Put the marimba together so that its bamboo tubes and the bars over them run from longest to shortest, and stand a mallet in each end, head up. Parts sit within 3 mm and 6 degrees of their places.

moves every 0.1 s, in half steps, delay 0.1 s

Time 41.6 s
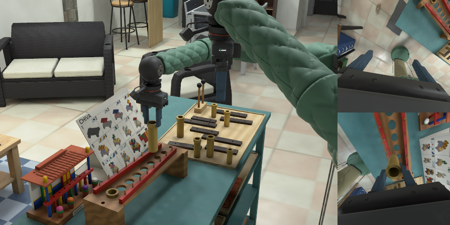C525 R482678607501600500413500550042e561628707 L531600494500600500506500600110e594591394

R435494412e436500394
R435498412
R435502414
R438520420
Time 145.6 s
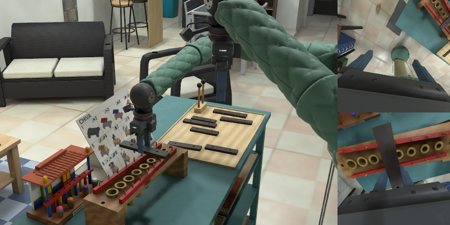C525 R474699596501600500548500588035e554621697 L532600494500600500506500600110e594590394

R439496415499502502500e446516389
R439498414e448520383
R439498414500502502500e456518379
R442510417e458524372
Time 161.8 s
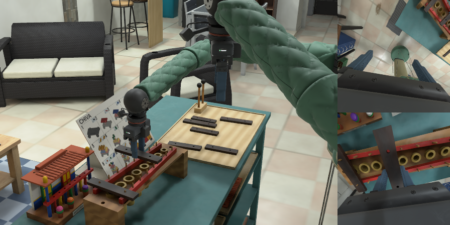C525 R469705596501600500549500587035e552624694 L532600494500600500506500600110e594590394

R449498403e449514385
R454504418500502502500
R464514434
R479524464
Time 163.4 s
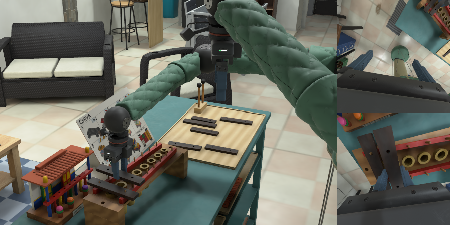C525 R456711574500600500550500587035e540630667 L532599494500600500506500600110e593590394

R504504501
R506510501
R504510501
R503508503
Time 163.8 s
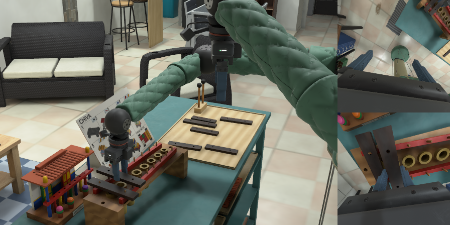C525 R457713573500600500550500587035e540631667 L532600494500600500506500600110e593590394

R503510503e495514481
R502510501e495512479
R502510501e495512479
R502512501
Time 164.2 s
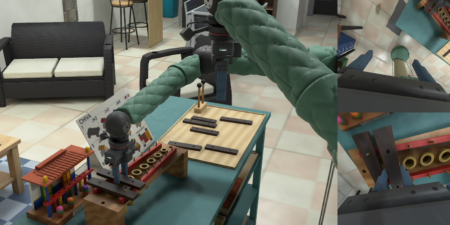C525 R457716573500600500550500587035e540631666 L532599494500600500506500600110e593590394

R502510501
R502508501
R502502501
hold
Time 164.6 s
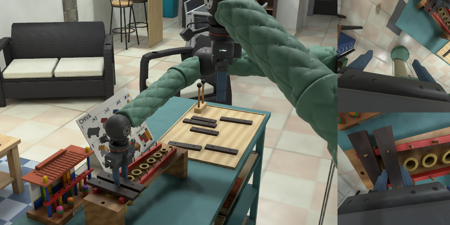C525 R457718573500600500550500587035e540633666 L532600494500600500506500600110e593590394

hold
R502500501500500500510
R502500501500500500506
hold
hold
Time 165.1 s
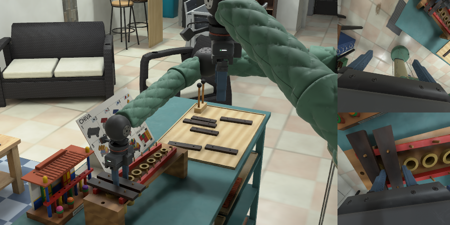C525 R457719573500600500550500587045e540633666 L532600494500600500506500600110e593590394

R503488503
R503472503
R508452508
R515436521
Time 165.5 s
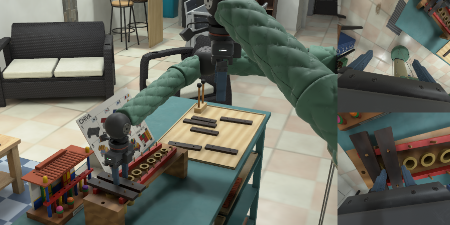C525 R457715573500600500550500587041e540632666 L532600494500600500506500600110e594590394

R529442545500498500500e511474537 Le491504504
R547464571e523484563
R557480587e533492579
R561492597500498500500e538498584
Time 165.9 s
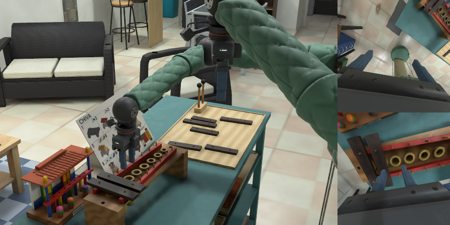C525 R464706585500600500549500587041e544626678 L532600494500600500506500600110e593590394

R559494597e541500579
R559498597e545506580
R557498596500498498500e551504579
R558500600e552506576
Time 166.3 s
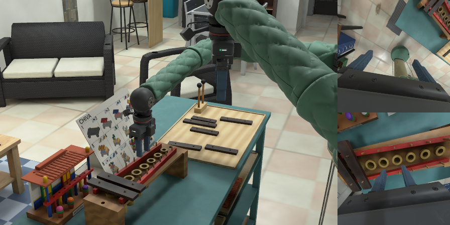C525 R477705605499600500548500588041e555624699 L532599494500600500506500600110e594590394

R554502600e553508570
R552504599500498500500e554508565
R550506601e560506566
R550508601500498498500e559508560
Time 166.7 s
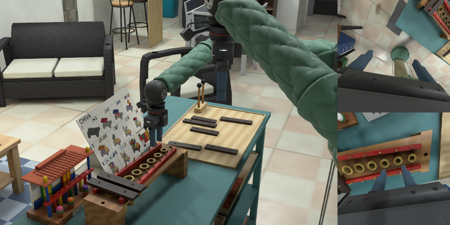C525 R488706626499600500547500589041e569624717 L532599494500600500506500600110e594590394

R548510602e560508556
R543508599500498500500e562508554
R544510601e563508549
R544512603502498500500e565510549
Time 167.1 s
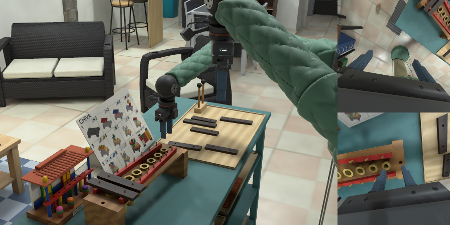C525 R497708648500600500545500589041e585624732 L532599494500600500506500600110e594590394

R540514604e561512543
R538516602500498500500e562510539
R536516604e564508537
R536516601500498500500e559506532
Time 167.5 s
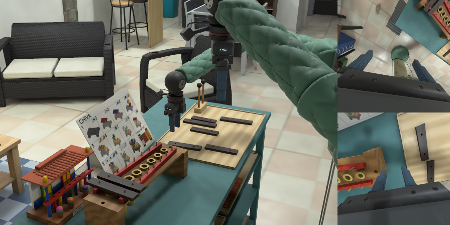C525 R506712671500600500544500590041e603625744 L532599494500600500506500600110e594590394

R536520604
R534520601
R534518601500498500500
R534518603
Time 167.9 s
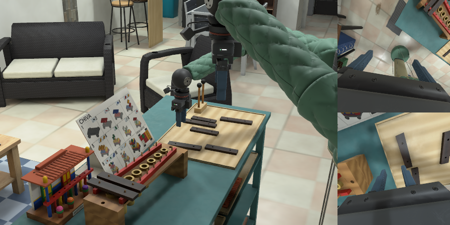C525 R513717694500600500543500590041e619627752 L532599494500600500506500600110e594590394

R534518601502498500500e542502515
R534520601
R534518603500498500500
R536518603
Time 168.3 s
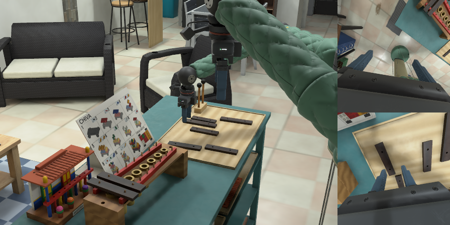C525 R520722716500600500542500591041e633628757 L532599494500600500506500600110e594590394

R533518599
R534518603502498500500
R534518603
R534518601e524498505
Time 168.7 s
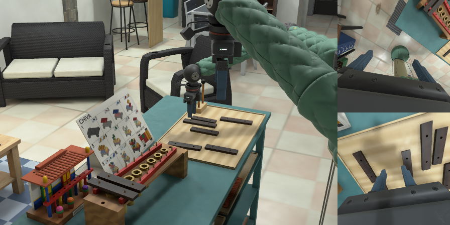C525 R527727739500600500540500591041e645629759 L532599494500600500506500600110e594590394

R536518603500498500500e521498503
R533518599e511504502
R530534587e500508500
R524552568502498500500e485510497
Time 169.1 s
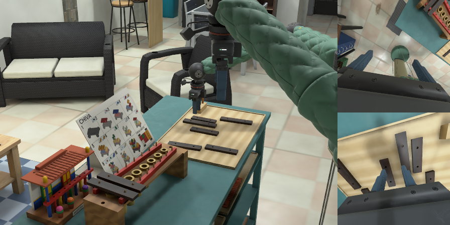C525 R534732761500600499540501592041e652630760 L532599494500600500506500600110e594590394

R516556542e474512496
R508548519e468512495
R503526503
R501508498
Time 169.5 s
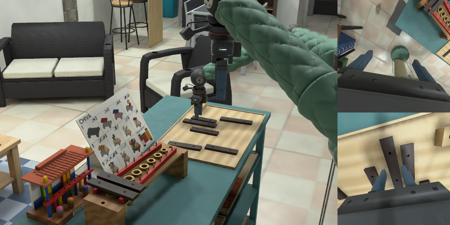C525 R536744769501600500539500592041e650631760 L532599495500600500506500600110e594590394

R501498498500500502500
hold
hold
hold
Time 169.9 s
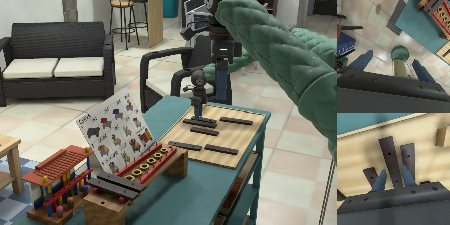C525 R537744769500600500539500592041e650632760 L532599494500600500506500600110e594590394

hold
R501494494
hold
hold
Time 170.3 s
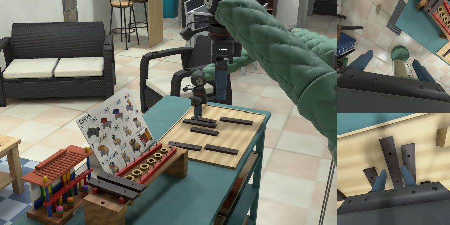C525 R536744769500600500539500592041e650632760 L532599494500600500506500600110e594590394

hold
R501508498
R501520498
R501526498
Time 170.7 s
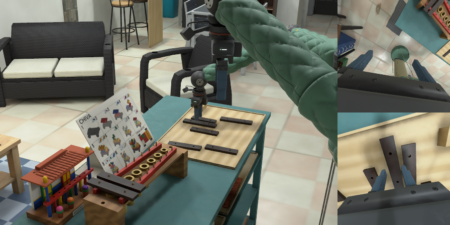C525 R536746768500600500539500592041e650632760 L532599494500600500506500600110e594590394

R501524498
R501520496
R501514498
R501508498
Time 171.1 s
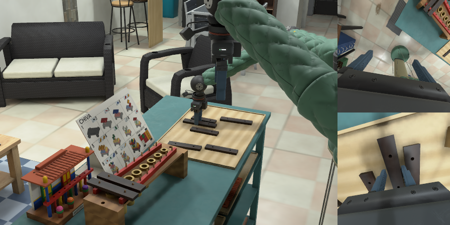C525 R536752768500600500539500592041e647633760 L532599494500600500506500600110e594590394

hold
hold
R502496500500500500460
hold
hold
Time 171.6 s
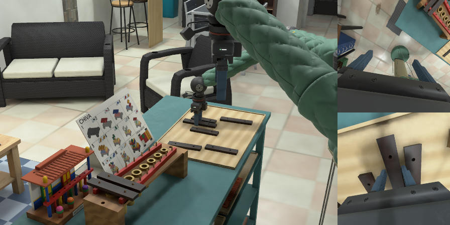C525 R536753768500600500539500592041e646634759 L532599494500600500506500600110e594590394

hold
hold
hold
R501480498
R501460496
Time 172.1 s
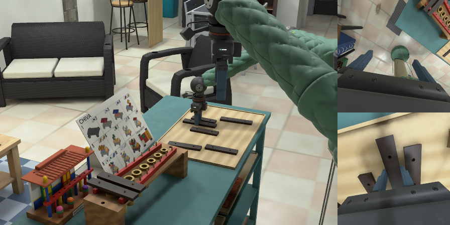C525 R536753768500600500539500592035e646634759 L532599494500600500506500600110e594590394

R499432488
R494412475
R482410449500502500500
R473428426e475490498
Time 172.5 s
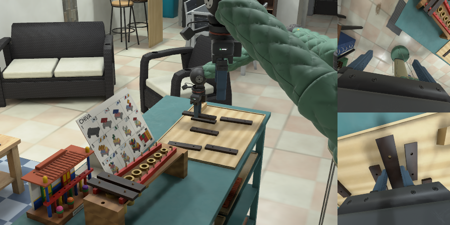C525 R535738765500600500539500592035e651631760 L532599494500600500506500600110e594590394

R463448410500502500500e455492494
R459462403500502500500e447494492
R460472398500502500500e440494489
R463472400500502500500e440500487
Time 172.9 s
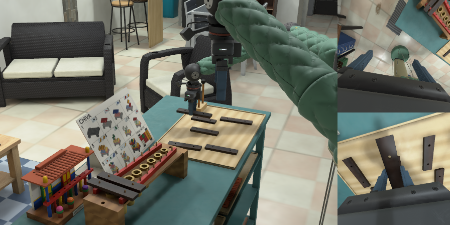C525 R526728745500600500540500591035e646629760 L532600494500600500506500600110e594590394

R463472402e437502486
R464472399500502500500e435498484
R462470396e426494480
R460470396500502500500e423498477
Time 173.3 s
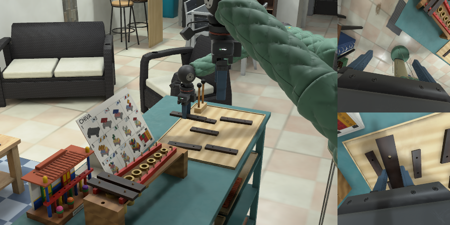C525 R518723724500600500542500591035e636628757 L532599494500600500506500600110e594590394

R461472400e425496476
R460472398498502500500e419494471
R460472398e421498469
R462470398500502500500e414494464
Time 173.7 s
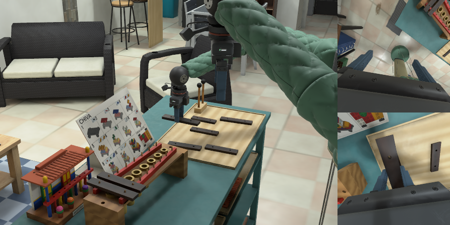C525 R509718702500600500543500590035e622627753 L532599494500600500506500600110e593590394

R462472398e413492461
R460472398500502502500
R460472398
R463476400500502500500
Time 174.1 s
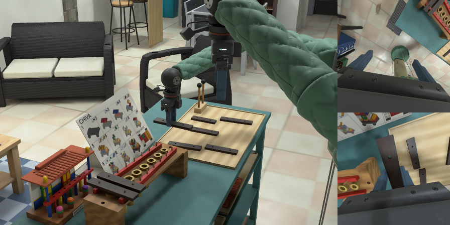C525 R500712680500600500544500590035e607625746 L532599494500600500506500600110e594590394

R461478400e411494443
R460478398498502500500e412492440
R463480400e416498437
R463482400500502502500e414502432
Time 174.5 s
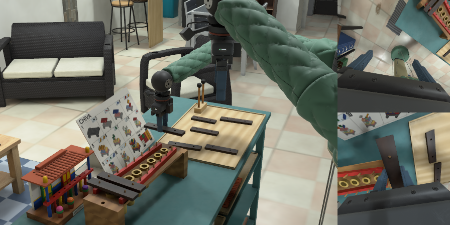C525 R491708658500600500546500589035e590624736 L532599494500600500506500600110e594590394

R461482400500502502500e415502427
R460484396e416504423
R461488400500502500500e422504421
R460488398e421506414
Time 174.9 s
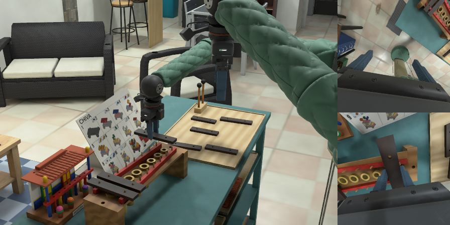C525 R482705636500600500547500588035e575623723 L532599494500600500506500600110e594590394

R460490398498502500500e424510411
R461490400499502502500e433506413
R463496400e433510407
R463496400500502500500e436516402 Le484508510
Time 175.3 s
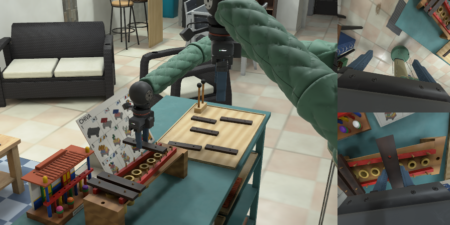C525 R472704614500600500548500588035e560622706 L532600494500600500506500600110e594590394

R461494400e440514399
R461500402e443518396
R468510415500502502500e451522405
R475518436e466524422
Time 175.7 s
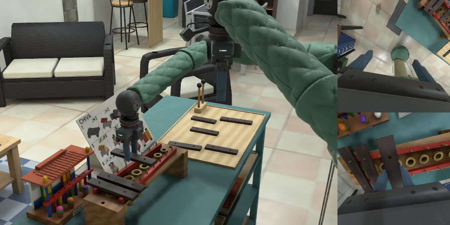C525 R464705592501600500549499587035e549624687 L532600493500600500506500600110e593591394

R488524464
R497528488
R502518501
R503502503498500500500
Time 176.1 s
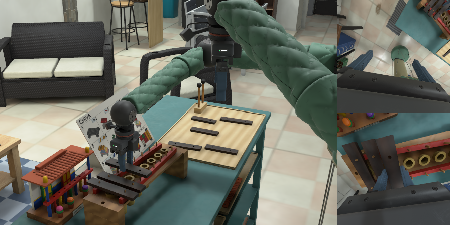C525 R461711585500600501550499587035e544627678 L532600494500600500506500600110e593590394

hold
hold
R502496500
hold
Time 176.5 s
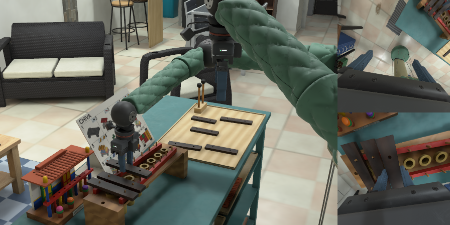C525 R461711585500600500550500587035e544628678 L532599494500600500506500600110e593590394

R503498503
R503498505
R503496505
hold
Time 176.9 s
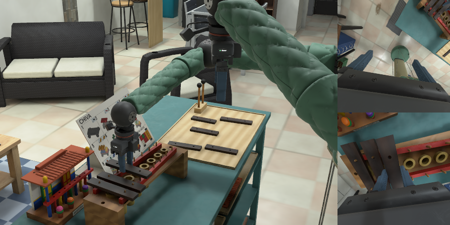C525 R461711585500600500550500587035e544628678 L532600494500600500506500600110e593590394

hold
hold
R502504501
R503510503
R505510503
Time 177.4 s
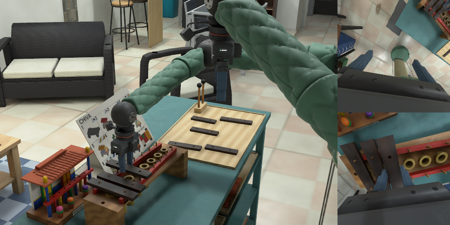C525 R461712585500600500550500587035e545628678 L532600494500600500506500600110e593590394

R502508501
R502510501
R502510501
R504510501
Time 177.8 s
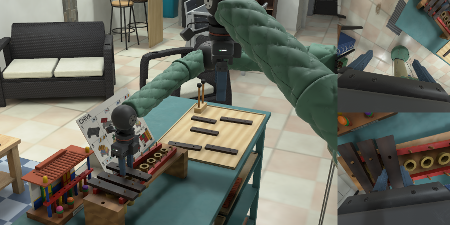C525 R461715585500600500550500587035e544630678 L532600494500600500506500600110e593590394

R504512501
R503512503
R503510503
hold
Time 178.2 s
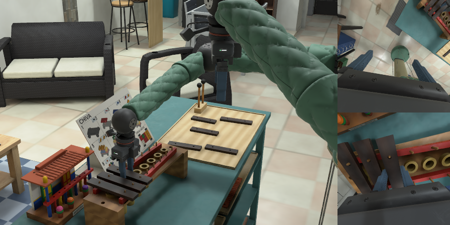C525 R461718585500600500550500587035e544632678 L532600494500600500506500600110e593590394

R502498501
hold
hold
R502498501500500500510
R502498501500500500506
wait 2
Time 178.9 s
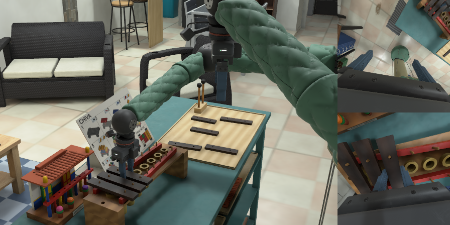C525 R461719585500600500550500587038e544632677 L532600494500600500506500600110e593590394

R502488501e492500481
R503472503
R507454511
R516438523
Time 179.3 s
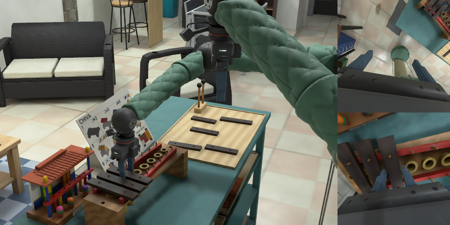C525 R461716585500600500550500587041e544630677 L532600494500600500506500600110e593590394

R531442544500498500507e514474534
R549464571
R561484588500498500500
R563494594500498500500
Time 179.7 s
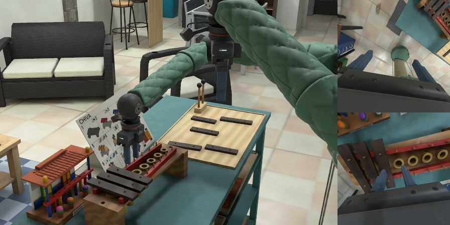C525 R467706595500600500549500587044e550624689 L532600494500600500506500600110e593590394

R563498596500496500500e548498575
R565500594e552498574
R564500590500498498500e556506573
R564500592500498498500e559504570 Le493496504
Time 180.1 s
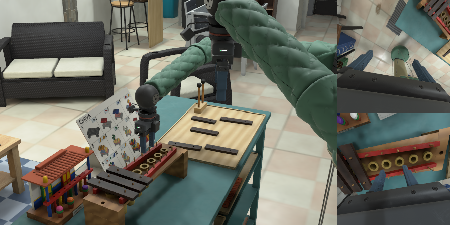C525 R480706615499600500547500588048e562623709 L532600494500600500506500600110e593591394

R565504594e560504566
R565506596500498500500e567508567
R563504596500496500500e568506562
R563508596e571506559
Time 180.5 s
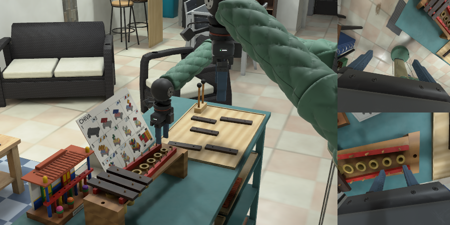C525 R494707635499600500546500589048e578623726 L532599494500600500506500600110e594590394

R563510594
R562510590500498500500
R564510592501496498500
R564512592e578506544
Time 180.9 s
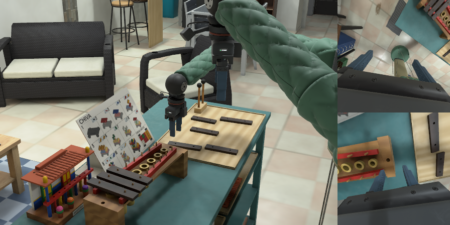C525 R507709655499600500544501590048e597624741 L532599494500600500506500600110e594590394

R562514590500498500500e580508543
R562516590500498500500e583510540
R564518592500498500500e584508536
R561518588500496500500e579506529
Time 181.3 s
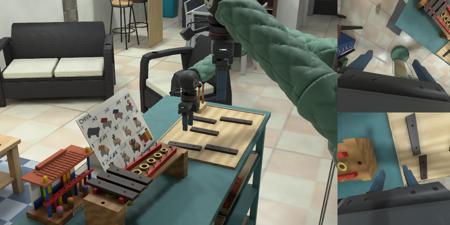C525 R521713675500600500542500591048e618625751 L532599494500600500506500600110e594590394

R562518590
R564520590
R563520588502498500500
R561520588
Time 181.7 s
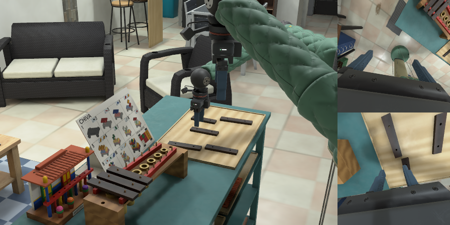C525 R534718695500600500540500591048e639627758 L532599494500600500506500600110e593590394

R561518586500498500500
R561518588500496500500
R564520590
R564520590
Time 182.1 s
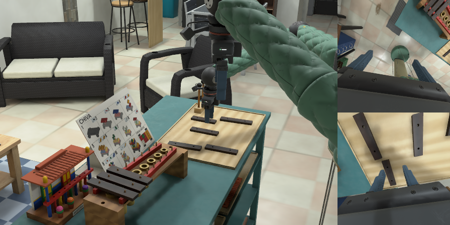C525 R547723715500600500538500592048e660629761 L532599494500600500506500600110e593590394

R561518586500498500500
R564520590
R564520590502498500500e560502494
R563520588502496500500e554506494
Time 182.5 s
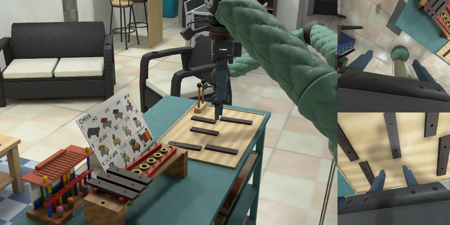C525 R561728735500600500537501593048e677628761 L532599494500600500506500600110e593590394

R561518588e550504495
R562518590500498500500e546500494
R561520588500498500500e539502493
R564520590
